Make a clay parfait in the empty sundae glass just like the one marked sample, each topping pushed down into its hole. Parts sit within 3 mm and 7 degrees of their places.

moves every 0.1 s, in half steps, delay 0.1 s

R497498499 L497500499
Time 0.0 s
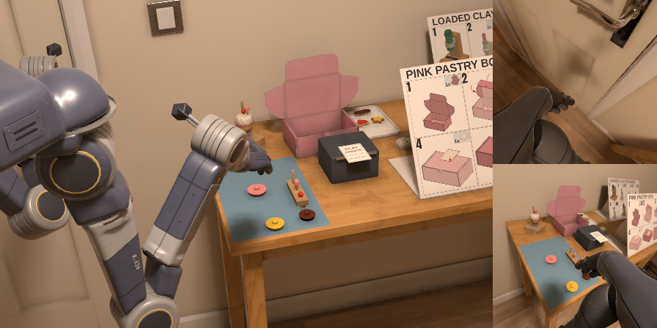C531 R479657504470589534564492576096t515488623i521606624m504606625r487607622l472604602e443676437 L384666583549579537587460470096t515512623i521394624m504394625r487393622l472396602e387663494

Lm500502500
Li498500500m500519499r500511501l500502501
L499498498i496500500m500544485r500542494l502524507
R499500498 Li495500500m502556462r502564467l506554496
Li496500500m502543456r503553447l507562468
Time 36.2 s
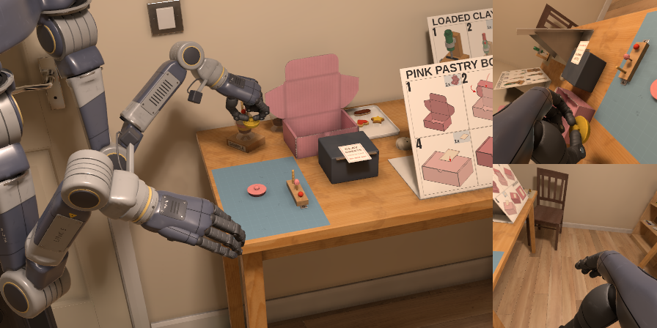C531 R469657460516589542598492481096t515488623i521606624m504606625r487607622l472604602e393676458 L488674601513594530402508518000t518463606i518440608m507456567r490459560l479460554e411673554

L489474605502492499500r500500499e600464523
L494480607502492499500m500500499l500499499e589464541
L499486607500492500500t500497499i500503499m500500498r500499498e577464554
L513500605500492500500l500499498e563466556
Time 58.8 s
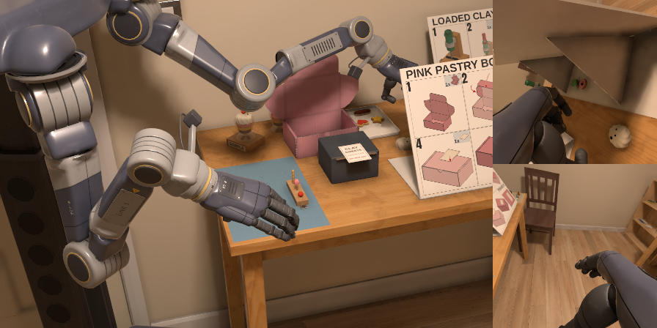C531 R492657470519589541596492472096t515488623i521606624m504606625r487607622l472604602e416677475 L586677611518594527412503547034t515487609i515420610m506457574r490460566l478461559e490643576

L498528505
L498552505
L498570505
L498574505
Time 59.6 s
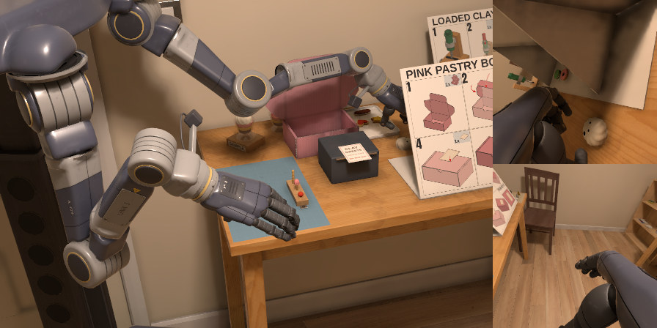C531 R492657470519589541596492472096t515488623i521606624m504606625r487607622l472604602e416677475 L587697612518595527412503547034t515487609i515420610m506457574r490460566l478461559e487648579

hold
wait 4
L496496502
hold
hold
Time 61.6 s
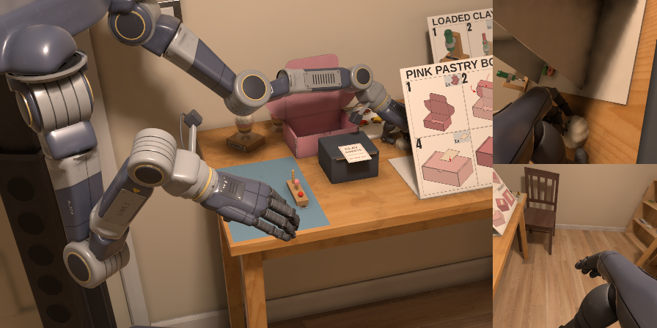C531 R492657470519589541596492472096t515488623i521606624m504606625r487607622l472604602e416677475 L587708612518595527412504547034t515487609i515420610m506457574r490460566l478461559e487649583

Lt501496497i501504497
Lt501495497i501505497
hold
Lt500496499i500505500
Lt500495500i500505500
Lt500497500i500502500
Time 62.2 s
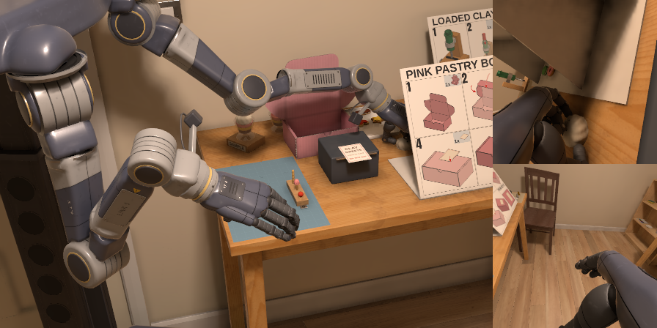C531 R492657470519589541596492472096t515488623i521606624m504606625r487607622l472604602e416677475 L587708612518595527412504547026t516482606i516425607m506457574r490460566l478461559e487649583

Lt500498500m500500499
Lt501497499i501503499m500500497r500500497l501499498
hold
Lt501496499i501505499m500500497l501500497
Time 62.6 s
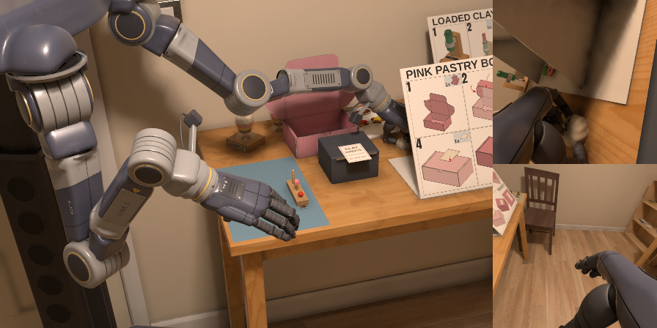C531 R492657470519589541596492472096t515488623i521606624m504606625r487607622l472604602e416677475 L587708612518595527412504547024t516480607i517426608m506457572r490460564l479461558e487649583

Lt500496499m500500497r500500497l500500498
Lm500500497l500500498
Lm500500497r500500497l500500498
Lm500500497r500499497l501499498
hold
Lm500500497l500499498
hold
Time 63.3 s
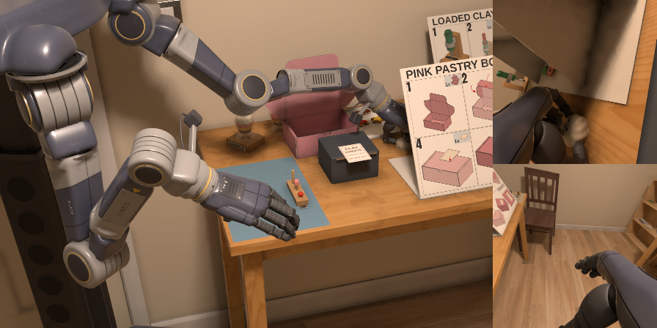C531 R492657470519589541596492472096t515488623i521606624m504606625r487607622l472604602e416677475 L587708612518595527412504547024t517480606i517427608m506456566r490459559l479459553e487649583

Li500504498m500499498r500499499
hold
L497496499
L497488499
L497480499
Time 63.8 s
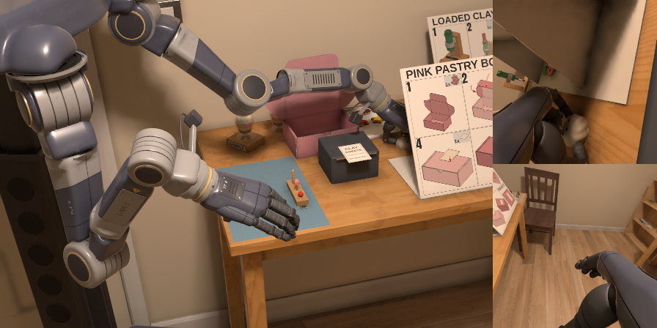C531 R492657470519589541596492472096t515488623i521606624m504606625r487607622l472604602e416677475 L587708612518595527412504547024t517480606i516426607m506456564r490458558l478459552e487649583

L498468501e506490488
L498452501
L497430499
L497412499
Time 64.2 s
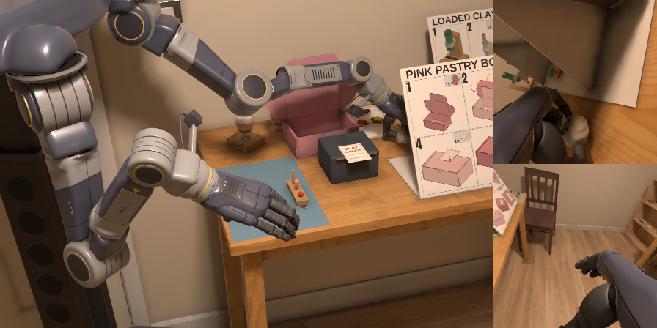C531 R492657470519589541596492472096t515488623i521606624m504606625r487607622l472604602e416677475 L587701612519594527412504547024t517480606i516426607m506456564r490458558l478459552e487648580

L497408499
L498416501
L498438501
L498462501
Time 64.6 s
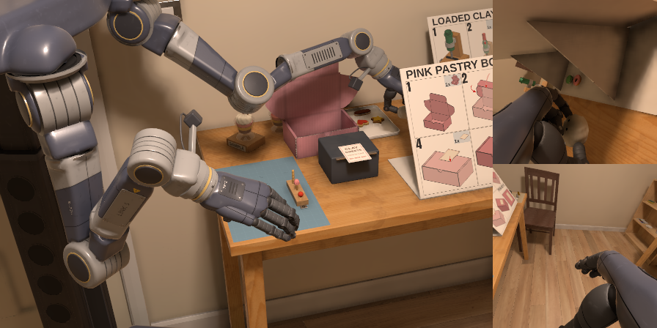C531 R492657470519589541596492472096t515488623i521606624m504606625r487607622l472604602e416677475 L587683612519594527412504547024t517480606i516426607m506456564r490458558l478459552e489645578

L498482501
hold
L497498499
hold
B499499500
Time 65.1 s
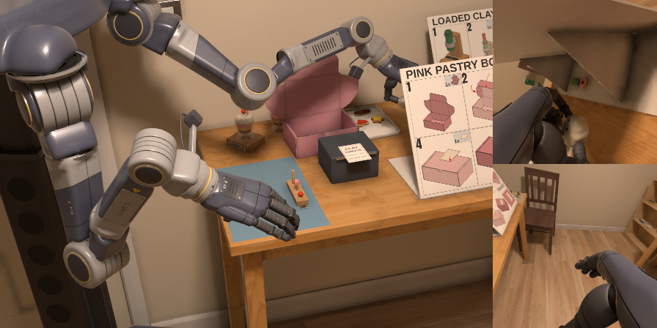C531 R492657470519589541596492472096t515488623i521606624m504606625r487607622l472604602e416677475 L587678612518594527412504547024t517480606i516426607m506456564r490458558l478459552e490643577

B493494503
B483485509
B472475514
B463468518
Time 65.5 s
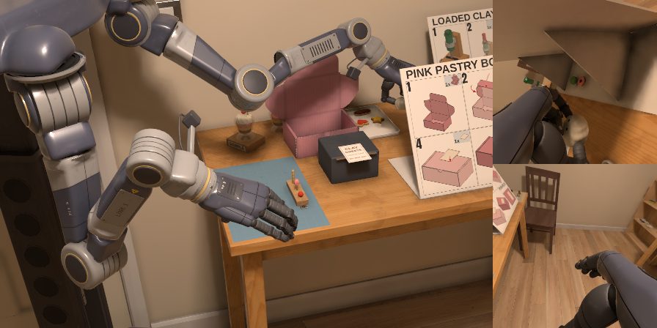C531 R490658469518589541596493473096t515488623i521606624m504606625r487607622l472604602e413677473 L584679613518595527411503546024t517480606i516426607m506456564r490458558l478459552e486643576

B459464519
B460465519
B466470516
B476479512
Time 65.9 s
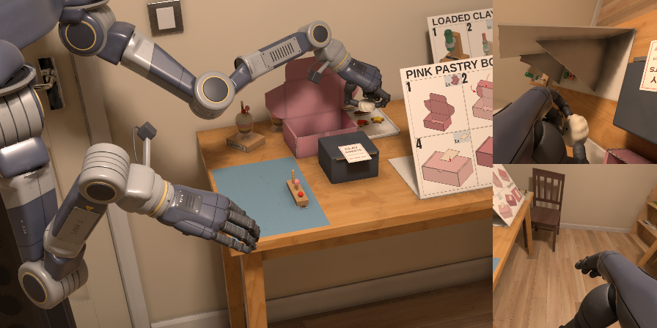C531 R473657461517589542597492478096t515488623i521606624m504606625r487607622l472604602e398677462 L559677609517594528409504542024t517480606i516426607m506456564r490458558l478459552e465643569

B489490506
hold
hold
hold
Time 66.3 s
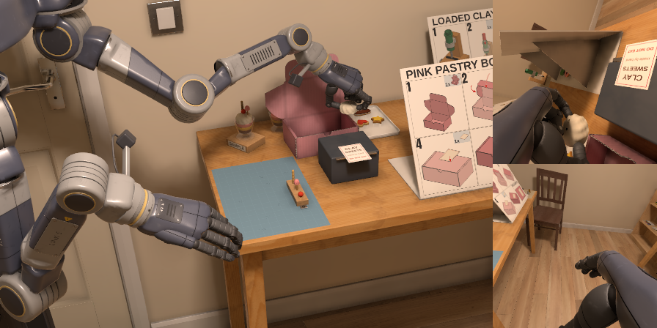C531 R468657458516589543598492481096t515488623i521606624m504606625r487607622l472604602e393677457 L550677608516594529408504539024t517480606i516426607m506456564r490458558l478459552e457643566

hold
hold
hold
hold
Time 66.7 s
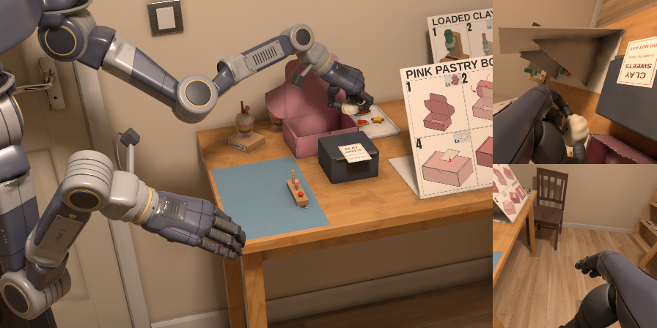C531 R469657459516589542598492481096t515488623i521606624m504606625r487607622l472604602e393677457 L551677609516594529408504539024t517480606i516426607m506456564r490458558l478459552e457643566

L501502502
hold
hold
L489492501500498500500
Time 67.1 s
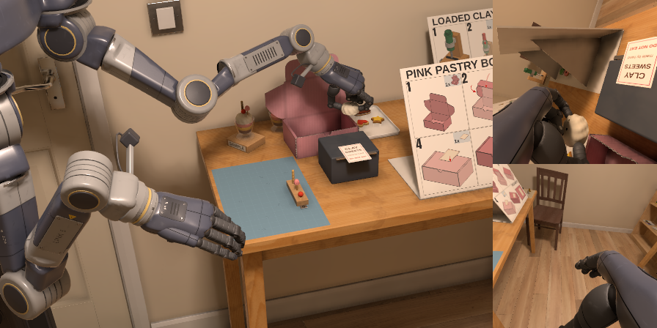C531 R469657459516589542598492481096t515488623i521606624m504606625r487607622l472604602e393677457 L551678609516595529408504539024t517480606i516426607m506456564r490458558l478459552e457643566

L477486502500496500500
L456476506500492500500
L434464510500488500500
L418452509500486500500
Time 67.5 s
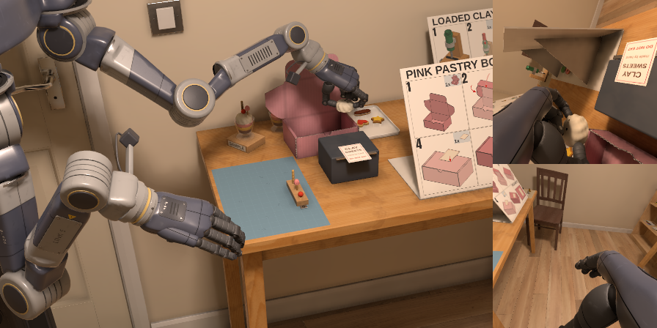C531 R469657459516589542598492481096t515488623i521606624m504606625r487607622l472604602e393677457 L546675610515594529407504536024t517480606i516426607m506456564r490458558l478459552e456645564

L409442504500486500500
L405438497498488501500e483514470
L408436493499488503500e489506472
L409436491499488503500e491502478
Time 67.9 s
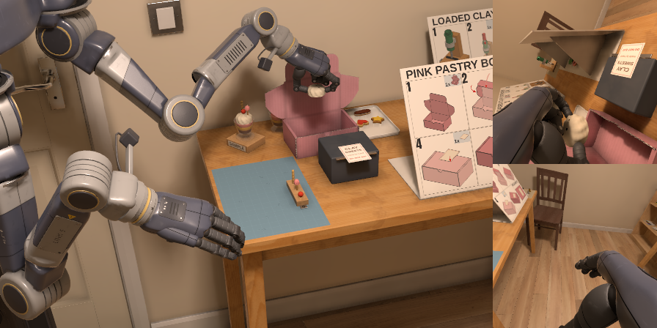C531 R469657459516589542598492481096t515488623i521606624m504606625r487607622l472604602e393677457 L528663611513594530404505527024t517480606i516426607m506456564r490458558l478459552e450651557

L409434491499488503500
L408438493499488503500
L408442498499488503500
L416460510499488503500
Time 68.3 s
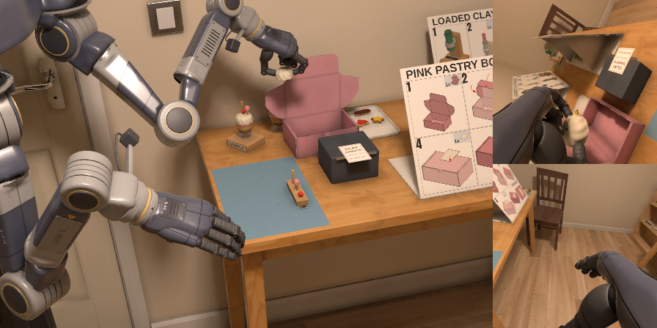C531 R469657459516589542598492481096t515488623i521606624m504606625r487607622l472604602e393677457 L508650609510594531402504519024t517480606i516426607m506456564r490458558l478459552e448652554

L427482524499486503500e503498505
L450512540499488503500e496508511
L476540552500492500500e488518517
L499562563500492500500
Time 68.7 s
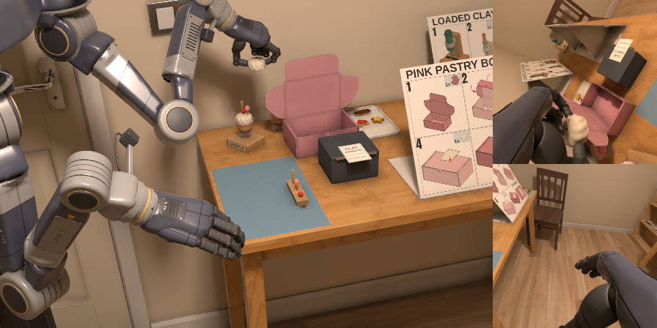C531 R469657459516589542598492481096t515488623i521606624m504606625r487607622l472604602e392676457 L493646614507594532401504510024t517480606i516426607m506456564r490458558l478459552e448652555

L513576567500494500500
L522582567500496500500
L527584565500496500500
L531584563502496499500e493510521
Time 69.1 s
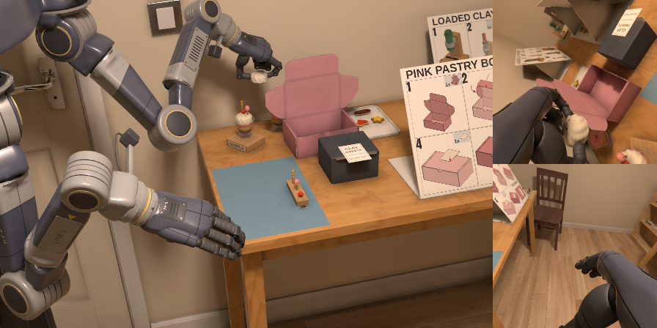C531 R469657459516589542598492481096t515488623i521606624m504606625r487607622l472604602e393677457 L496662628505595532400503505024t517480606i516426607m506456564r490458558l478459552e444657560

L532582562
L532580558502498499500
L528574553
L522554541502498499500
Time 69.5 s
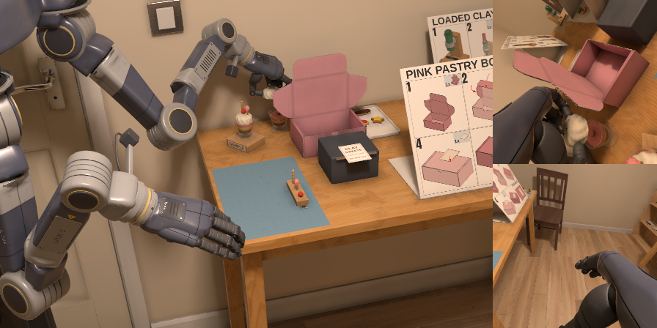C531 R469657459516589542598492481096t515488623i521606624m504606625r487607622l472604602e393677457 L503680641504595532400503503024t517480606i516426607m506456564r490458558l478459552e444659566

L515534526
L508516512
L502504504
hold
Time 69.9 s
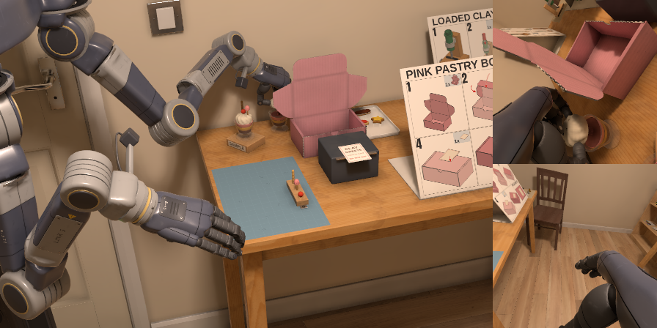C531 R469657459516589542598492481096t515488623i521606624m504606625r487607622l472604602e393677457 L507689648503595532400503502024t517480606i516426607m506456564r490458558l478459552e444659570

Lt499497500i501505499r500499499
hold
L497504499
L498512501
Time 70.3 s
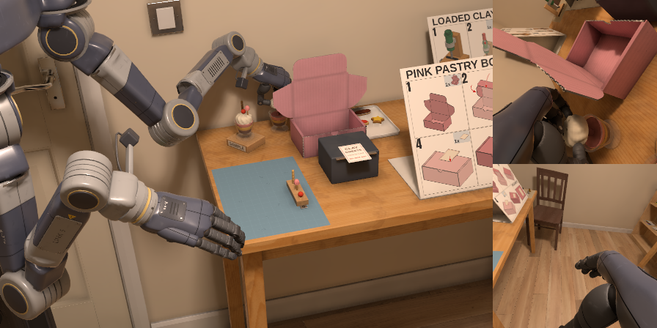C531 R469657459516589542598492481096t515488623i521606624m504606625r487607622l472604602e393677457 L507689648504594533400503502024t516480607i517427607m506456564r490457557l478459552e444659570

L498518501
L496518502
L497516499e498500496
L497514499e500500496
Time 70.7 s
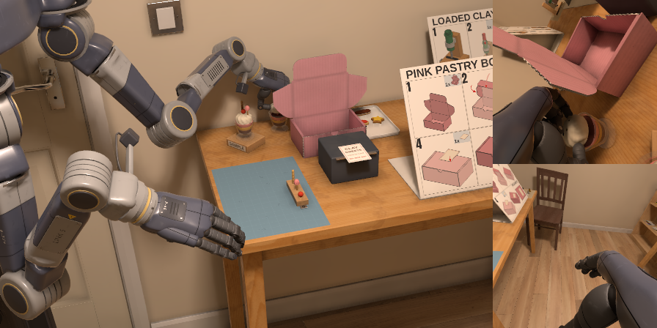C531 R469657459516589542598492481096t515488623i521606624m504606625r487607622l472604602e393677457 L506693648504594533400503502025t516480607i517427607m506456564r490457557l478459552e443660570

L499508498
L497504499
hold
hold
Li500504499
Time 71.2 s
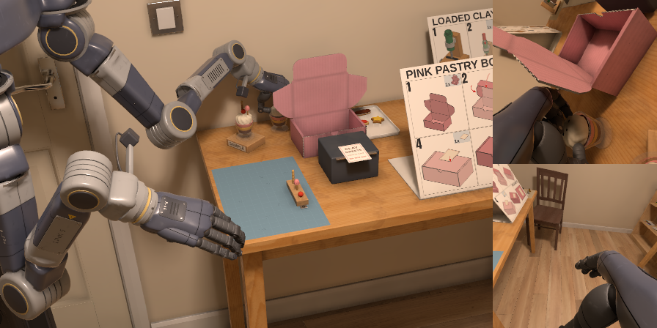C531 R469657459516589542598492481096t515488623i521606624m504606625r487607622l472604602e393677457 L507695648504594533400503502025t516480607i517427607m506456564r490457557l478459552e443660569

L497496499t500498500i500502500
L498494501t500501500i500499500
L500494500t500502500i500498500
L499494498t499503500i500497500
L497492499t499504501i500496500
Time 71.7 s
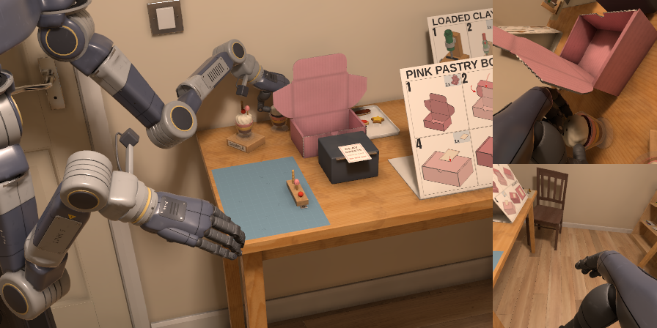C531 R469657459516589542598492481096t515488623i521606624m504606625r487607622l472604602e393677457 L507694648504594533400503502027t516482607i516425608m506456564r490457557l478459552e443660570

Lm500500502r500501501l500500501
Lt501501500m500501505r500502504l501502503
Lm500500506r500501504
Lm500500506r500501503l500501505
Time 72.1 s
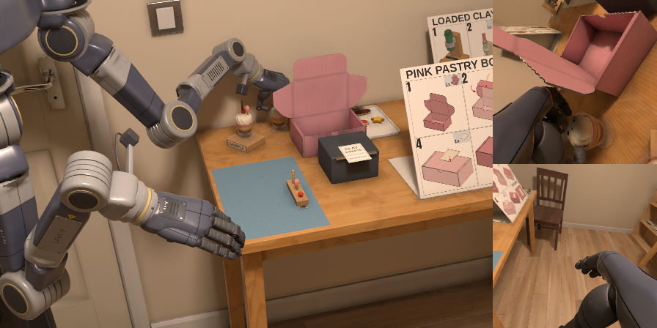C531 R469657459516589542598492481096t515488623i521606624m504606625r487607622l472604602e393677457 L507693648504594533400503502031t515485608i517422608m506456567r490459560l479460554e443660570

L499496498i499500500m500500505r500500502
L499486498r500500502
L496474500t500497499i500504500m500500503r500501504l501500502
L482464500t501489499i501512500r500501504
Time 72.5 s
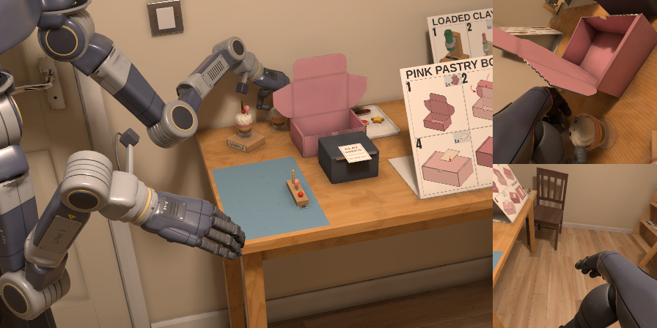C531 R469657459516589542598492481096t515488623i521606624m504606625r487607622l472604602e393677457 L507692648504594533400503502031t516485607i516422608m506456573r490459563l478461558e443660570

L467456496t501489499m500500501
L448444490t500494500i500500499
L432430484500502500500t500499499i500500499m500500498r500499499l500500499e498500492
L430426470t501500500i500503500m500501500r499500500l500500501e500500487
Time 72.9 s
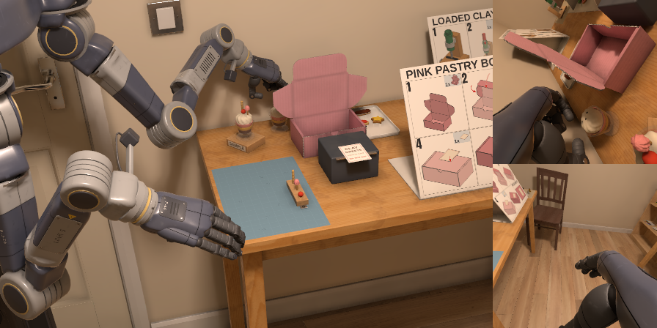C531 R469657459516589542598492481096t515488623i521606624m504606625r487607622l472604602e393677457 L498681647504594533400504502017t517475607i517430607m506456574r490460566l479461559e443660569

L437430453498502501500t500502500i500502500l500500501e496502482
L456448428498502501500t500500499i501505499m500500499r500500499l500500499e483510466
L480468408498504501500t500497500i500501500m500499500r501500500l501500500e469516450
L503492396499504503500t500497500i500503500m500500499r500500499l500500499e454522442
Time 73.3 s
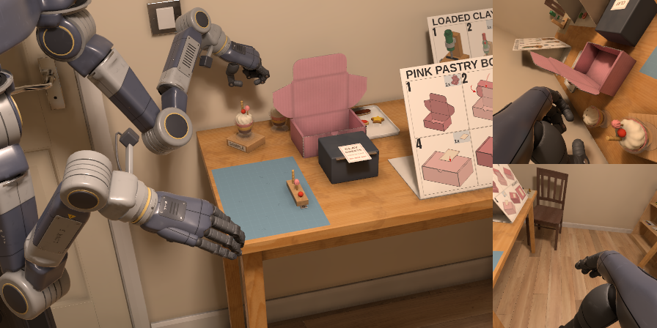C531 R469657459516589542598492481096t515488623i521606624m504606625r487607622l472604602e393677457 L487668635505594533400504504016t517476606i517433607m506457573r490460565l479461559e441661564

L519510393i500501501m500500501r500500501l500500501e442526444
L530524397498502501500i500501500e434526452
L536530400498504501500t500497499i500504499m500500498r500499498l500500498e436524464
L539536406500504500500t501500500i500501500m500500501r500499500l501500500e440518472
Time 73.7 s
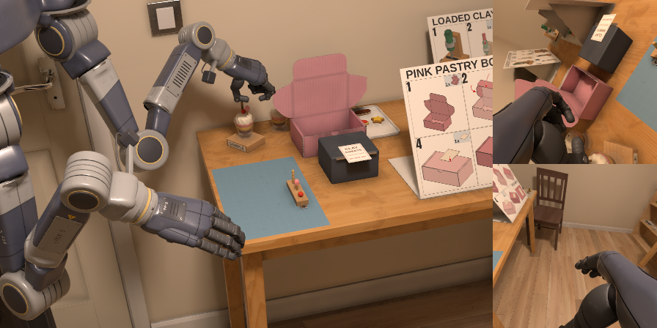C531 R469657459516589542598492481096t515488623i521606624m504606625r487607622l472604602e393677457 L492671612505594533400503506012t517473606i517435608m506457574r490460566l479461560e428666552

L541540407500504500500t500498499i500503499m500500499r500500499l500500499
L542544408t501500501i500498501m500500502r500500502l500500501
L541546409500504500500t500500501
L541546409r500500501
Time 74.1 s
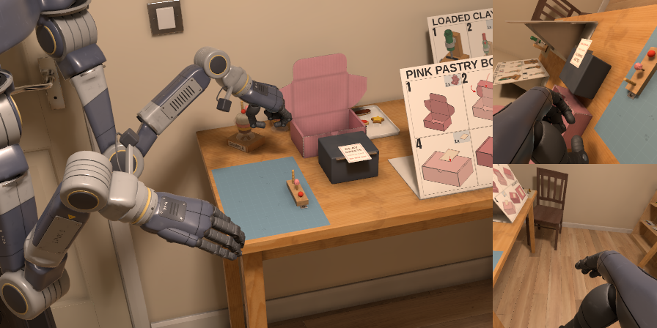C531 R469657459516589542598492481096t515488623i521606624m504606625r487607622l472604602e393676457 L501680592505594533400502508010t518471606i518436607m506457574r490460566l478461559e416670548

L541548411499504498500
L539550410497504499500e489496481
L535550412498504501500
L532544415500504500500
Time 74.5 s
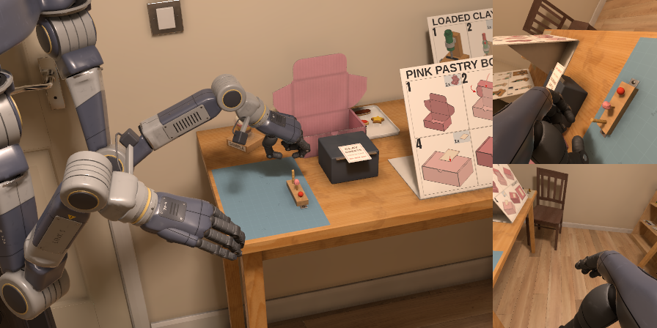C531 R469657459516589542598492481096t515488623i521606624m504606625r487607622l472604602e393676457 L510691572506595532401502511011t518471607i518435608m506457574r490459566l478461559e411670545

L526540425499504498500
L517528443499504498500
L508516467
L502506486
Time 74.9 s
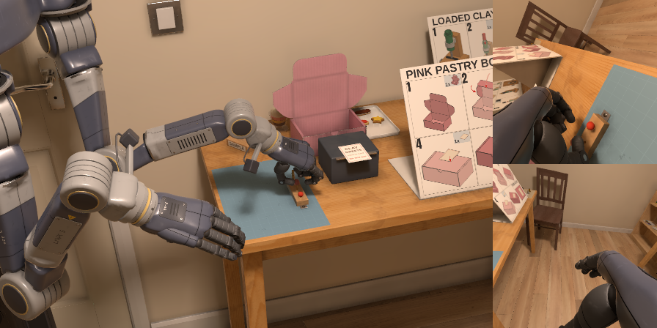C531 R469657459516589542598492481096t515488623i521606624m504606625r487607622l472604602e393676457 L515699557506595532401502514011t518471607i518435608m506457575r490459566l478461559e411669542

hold
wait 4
L499500503
hold
hold
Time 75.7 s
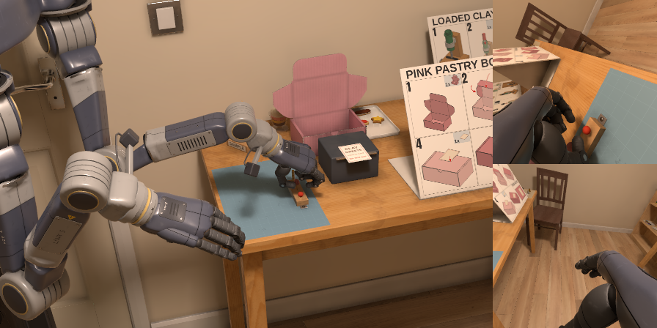C531 R469657459516589542598492481096t515488623i521606624m504606625r487607622l472604602e393676457 L515699556507595532401502514011t518471607i518435608m506457575r490459566l478461559e411669542

hold
L498506501
L498514501
L500520500
L500520500500502500500
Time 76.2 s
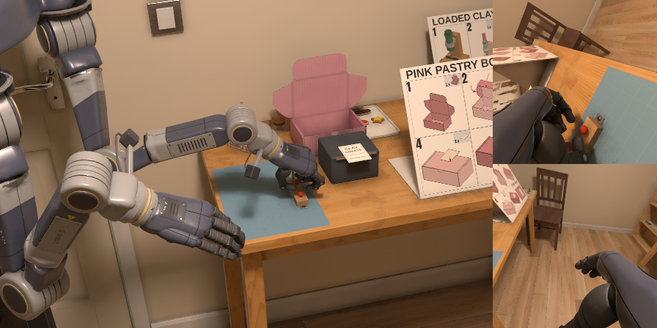C531 R469657459516589542598492481096t515488623i521606624m504606625r487607622l472604602e393676457 L515701556507595532401502514011t518471607i518435608m506457575r490459566l478461559e411669542

L499518503
L499514503500500500500
hold
hold
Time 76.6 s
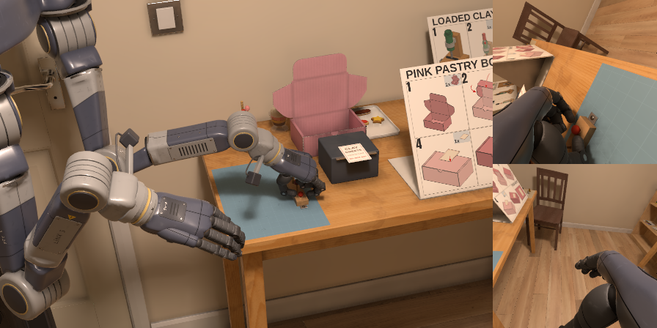C531 R469657459516589542598492481096t515488623i521606624m504606625r487607622l472604602e393676457 L515705556507595532401502514011t518471607i518435608m506457575r490459566l478461559e410670543

L498500501t500496500i500504500
Lt500495500i500505500
Li500505500
Li500501500
Li500500499
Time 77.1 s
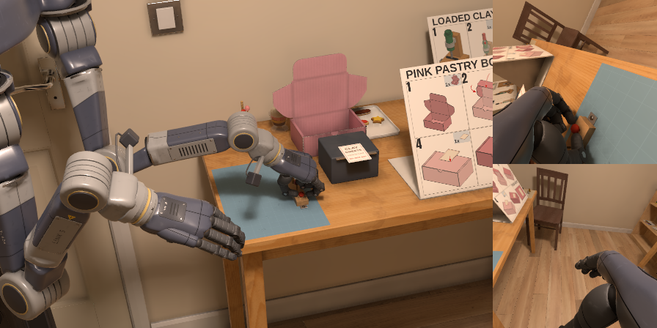C531 R469657459516589542598492481096t515488623i521606624m504606625r487607622l472604602e393676457 L515705556507595532401502514006t517467607i518437609m507457574r490459566l478461559e410670543

Lt500502499i500503498m500500499
Lt500502499i501504498m500500497r500500497l501500498
Lt500501499i501505498
Lm500500497r500500497l501500497
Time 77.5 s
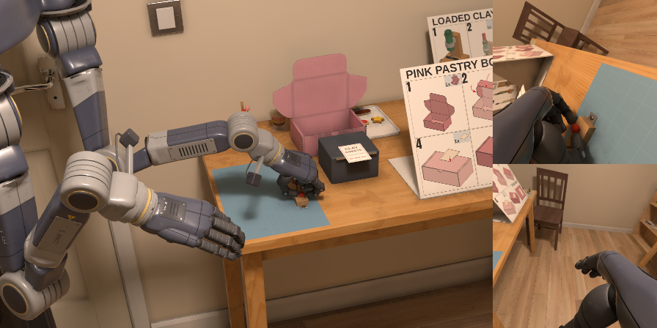C531 R469657459516589542598492481096t515488623i521606624m504606625r487607622l472604602e393677457 L515705556507595532401502514006t517468606i518437608m507457573r490459566l478461559e410670543

Lm500500497r500500497l500499498
Lm500500497
Lr500499498l500499499
hold
Ll500500499
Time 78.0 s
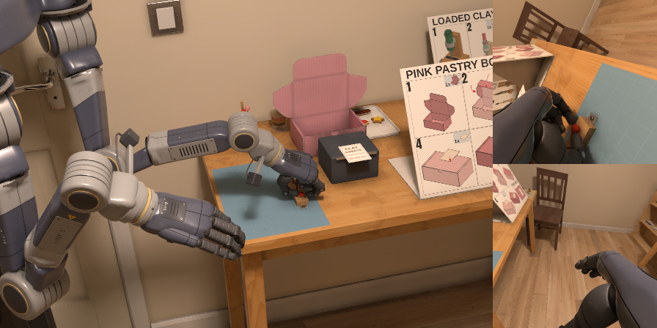C531 R469657459516589542598492481096t515488623i521606624m504606625r487607622l472604602e393677457 L516705556507595532401502514006t517468605i518438608m507457569r490459561l478460555e410670543

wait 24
L496492500
L496486500
L497480499
L498478501t500499500i500502500
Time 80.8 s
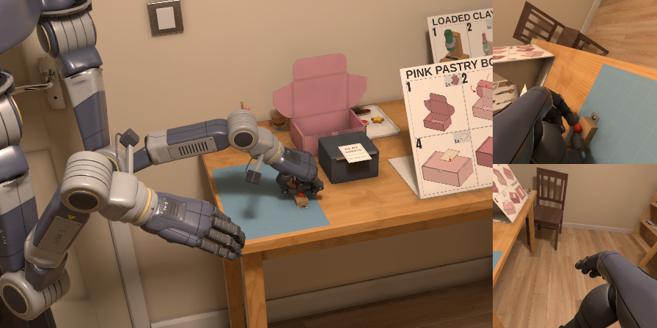C531 R469657459516589542598492481096t515488623i521606624m504606625r487607622l472604602e393677457 L515704556506595532401502514004t517468605i518441607m507457569r490459561l478460555e410670543

L495470507t500498501i500502501m500500506r500501505l500501505e506494488
L486462518500498500500t500496501i500503501
L474452537500496500500t500496501i500504501
L466448554500496500500t500496500i500505500
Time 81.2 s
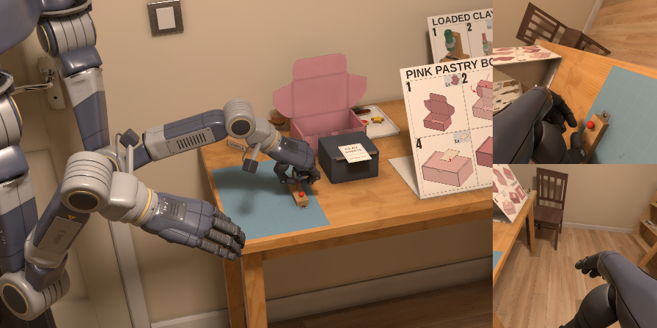C531 R469657459516589542598492481096t515488623i521606624m504606625r487607622l472604602e393677457 L513697558506595532401502514000t517465606i519444608m507457574r490460565l478461559e411669542

L476466538t500497500i500505500
L491488513t500497500
L499498503501498502500i500502500
L500500500t500496500
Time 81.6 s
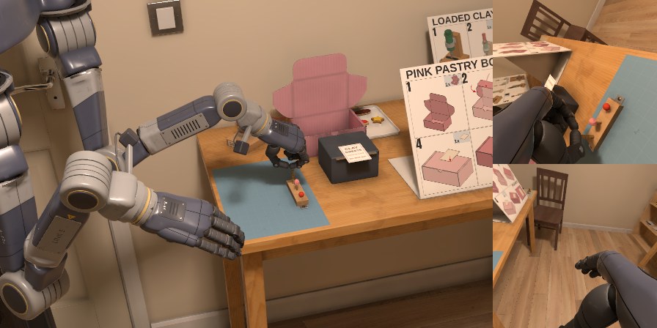C531 R469657459516589542598492481096t515488623i521606624m504606625r487607622l472604602e393677457 L510691565506595532401502512000t517462607i519448608m507457574r490460566l478461560e410670543

L497500499500500500500t500495500
Lt500498498i500503498m500500499l501500499
Lt501498498i501504498m500500497r500500498l501500498
Li501504498m500500498
